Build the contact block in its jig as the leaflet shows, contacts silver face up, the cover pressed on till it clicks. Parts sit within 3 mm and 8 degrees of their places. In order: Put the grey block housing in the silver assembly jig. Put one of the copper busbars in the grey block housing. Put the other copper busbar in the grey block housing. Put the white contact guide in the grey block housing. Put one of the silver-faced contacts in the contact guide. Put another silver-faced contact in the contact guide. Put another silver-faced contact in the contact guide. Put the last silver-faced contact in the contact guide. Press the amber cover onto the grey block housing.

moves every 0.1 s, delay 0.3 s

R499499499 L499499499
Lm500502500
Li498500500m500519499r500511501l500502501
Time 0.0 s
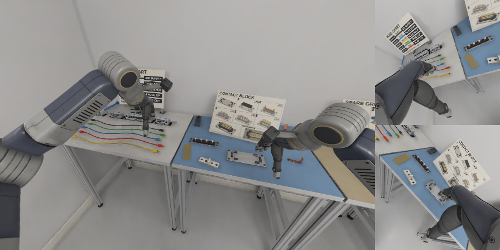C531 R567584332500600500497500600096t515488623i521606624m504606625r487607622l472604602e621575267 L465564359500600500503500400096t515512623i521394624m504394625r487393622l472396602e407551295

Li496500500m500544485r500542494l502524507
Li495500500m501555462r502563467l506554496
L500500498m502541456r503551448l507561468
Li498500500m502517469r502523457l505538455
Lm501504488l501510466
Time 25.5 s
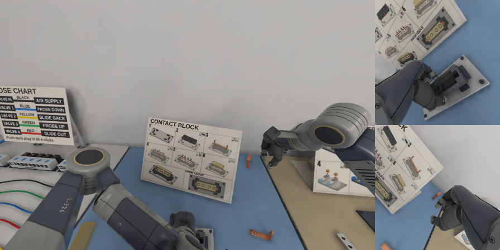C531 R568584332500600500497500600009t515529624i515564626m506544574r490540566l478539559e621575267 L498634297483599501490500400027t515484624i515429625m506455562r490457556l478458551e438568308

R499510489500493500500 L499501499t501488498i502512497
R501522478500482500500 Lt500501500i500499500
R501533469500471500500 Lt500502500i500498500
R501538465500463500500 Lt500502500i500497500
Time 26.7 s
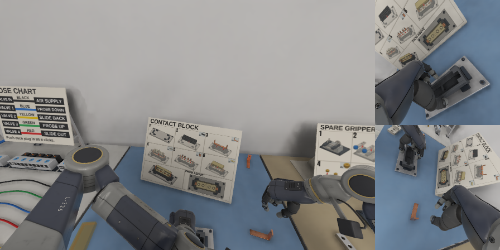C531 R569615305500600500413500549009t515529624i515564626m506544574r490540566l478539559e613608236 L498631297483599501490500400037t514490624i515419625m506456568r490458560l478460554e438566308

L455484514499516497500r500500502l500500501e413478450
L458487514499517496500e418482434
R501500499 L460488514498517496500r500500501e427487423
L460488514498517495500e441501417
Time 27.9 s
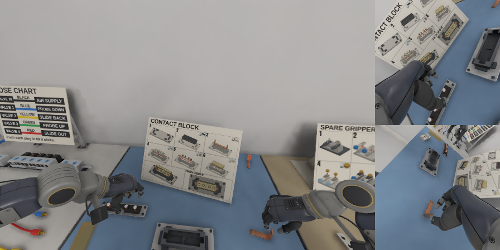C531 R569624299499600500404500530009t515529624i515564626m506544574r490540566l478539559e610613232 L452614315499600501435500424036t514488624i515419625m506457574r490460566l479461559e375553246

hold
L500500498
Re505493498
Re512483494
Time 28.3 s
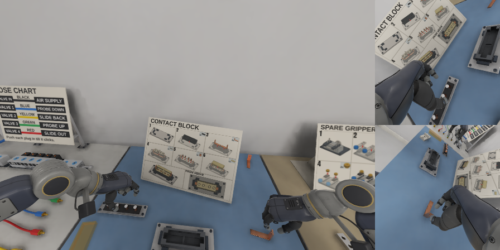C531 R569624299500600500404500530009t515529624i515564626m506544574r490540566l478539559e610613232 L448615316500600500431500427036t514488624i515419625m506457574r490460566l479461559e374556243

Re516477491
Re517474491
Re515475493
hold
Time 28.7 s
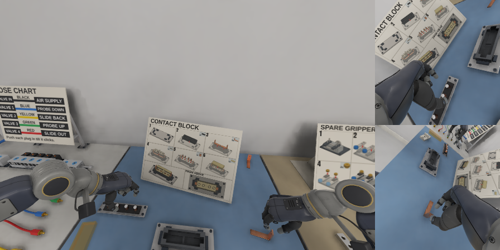C531 R569624299500600500404500529009t515529624i515564626m506544574r490540566l478539559e613610231 L448615316500600500431500427036t514488624i515419625m506457574r490460566l479461559e374556243

hold
hold
hold
R501507499t500505500i500494500
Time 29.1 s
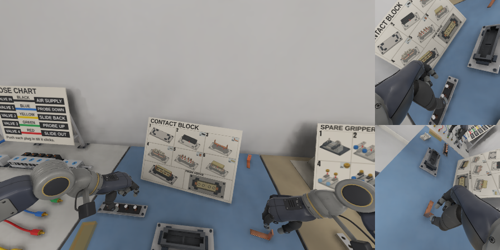C531 R569624299500600500404500530009t515529624i515564626m506544574r490540566l478539559e618600228 L448615316500600500431500427036t514488624i515419625m506457574r490460566l479461559e374556243

R501515500
R500516500t500505500i501493500
R500514499t500505500i501493500e497503496
R500510499t500504500i501494500e498501497
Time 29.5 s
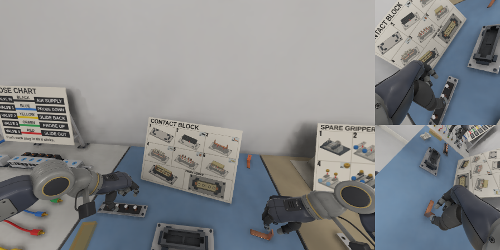C531 R570626299499600500404500530006t515531624i515561626m506544574r490540566l478539559e618601227 L448615316500600500431500427036t514488624i515419625m506457574r490460566l479461559e374556243

R500505499t500505500i501494499
R500502499t500505500
Rt501504498i501494498m500500499r500500499
Rt501508497i501490497m500500497r500500497l501501498
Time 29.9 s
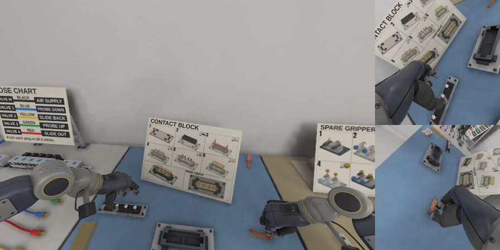C531 R570632300499600500404500530000t515537625i516554626m506544574r490540566l478539559e616604226 L448615316500600500431500427036t514488624i515419625m506457574r490460566l479461559e374556243

Rt501509496i502489496l501501497
Rt501510497m500500497r500500497
Rm500500497r500500497l501500498
R500496499i501491497m500500497r500500497l501500498
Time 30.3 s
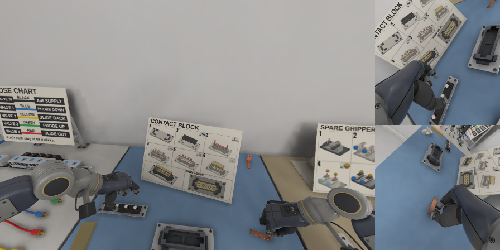C531 R570632300500600500404500530000t515537624i516552626m506544572r490540564l479539558e616604225 L448615316500600500431500427036t514488624i515419625m506457574r490460566l479461559e374556243

R497493499m500500497r500500497l500500498
R486489499499499501500
R473486498498499503500m500500497r500500497l500500498
R458484498496499505500
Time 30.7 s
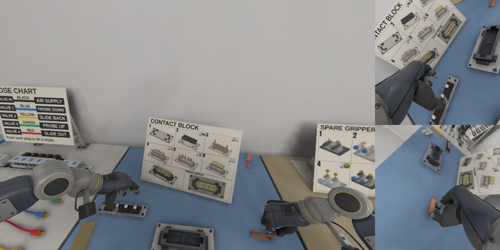C531 R569631300499600500405500530000t515538624i517552626m506544569r490540561l479540555e616604225 L448615316500600500431500427036t514488624i515419625m506457574r490460566l479461559e374556243

R448484497494498507500m500500497r500501498l500501498e502500534
R443486497492498509500e500501538
R443487497491498510500m500501498r499501499l500501499e495504540
R443488497492498510500e490506541 L500499499
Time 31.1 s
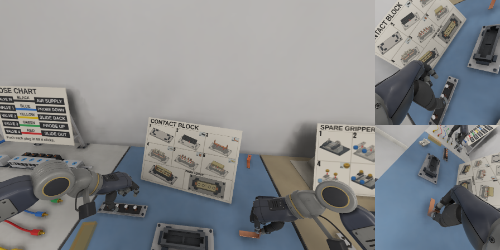C531 R555625299494600495404496528000t515538624i517552626m506544566r490540558l479540553e617604232 L448615316500600500431500427036t514488624i515419625m506457574r490460566l479461559e374556244

R443490498493498510500m500501499r500501499l500501499e487507540
R448493498494499509500e485507535
R457497498495499506500
R474502498497500504500t502510497r499501499
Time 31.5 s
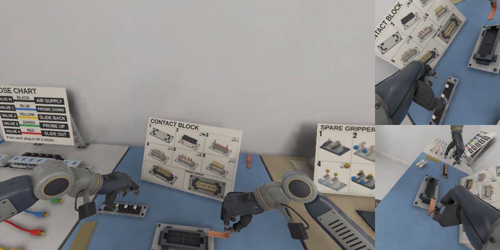C531 R529620297481596482404486526000t515538624i517552626m506545563r490541557l478541552e615605250 L448615316500600500431500427036t514488624i515419625m506457574r490460566l479461559e374556243

R490506498
hold
R501501499
hold
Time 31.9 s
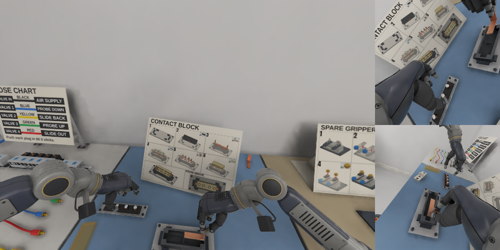C531 R514619297475593475405481526000t515538624i517552626m506545563r490542556l478542551e609607263 L448615316500600500431500427036t514488624i515419625m506457574r490460566l479461559e375556243

hold
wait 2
R501504499499499500500
R501508500498499500500
R500508500
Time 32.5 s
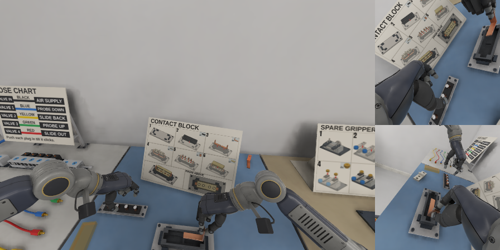C531 R513620297474593475406480526000t515538624i517552626m506545563r489542556l478542551e609608262 L448615316500600500431500427036t514488624i515419625m506457574r490460566l479461559e374556243

R500507500499500500500
R501505499
R501504499
R501502501501500499500
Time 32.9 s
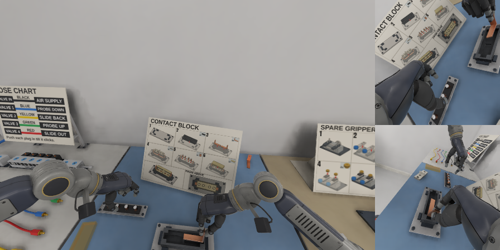C531 R513623297474593473405481526000t515538624i517552626m506545563r489542556l478542551e608609261 L448615316500600500431500427036t514488624i515419625m506457574r490460566l479461559e374556243

R500500501503500499500
R500500498509501499500
R500501494514501499500e504502485
R501502492515501500500e504504478
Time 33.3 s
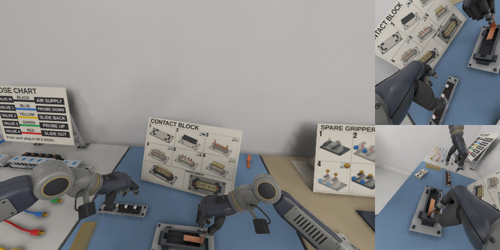C531 R514625297474593473405481526000t515538624i517552626m506545563r489542556l478542551e608610261 L448615316500600500431500427036t514488624i515419625m506457574r490460566l479461559e374556243

R502504491514501500500
R501505494510501497500
R500505496505500493500
R499504498501500490500t503510497r500501500
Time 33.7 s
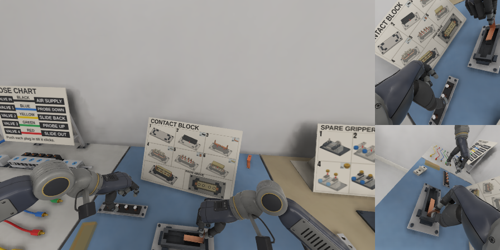C531 R514626296475596490405478523000t515538624i517552626m506545563r489542556l478542551e609611255 L448615316500600500431500427036t514488624i515419625m506457574r490460566l479461559e374556243

R497502499499500490500
R497500500499500493500
R498500499500500496500
hold
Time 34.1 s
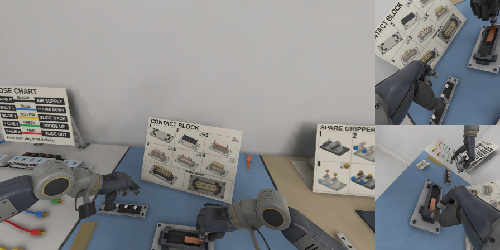C531 R514628295484599499404484522000t515538624i517552626m506545563r490542556l478542551e609610256 L448615316500600500431500427036t514488624i515419625m506457574r490460566l479461559e374556243

R500499499
hold
hold
R500500499t502508498i501493498
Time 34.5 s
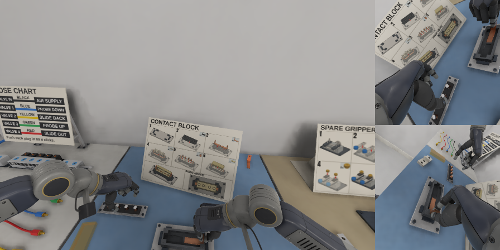C531 R513629295491600499403492522000t515538624i517552626m506545563r490543556l478542551e609608262 L448615316500600500431500427036t514488624i515419625m506457574r490460566l479461559e374556243

R500501499t500503499i500498499
Rt500499500i500501500
Rt500498500i500503501
R501500499t501498500i500505501
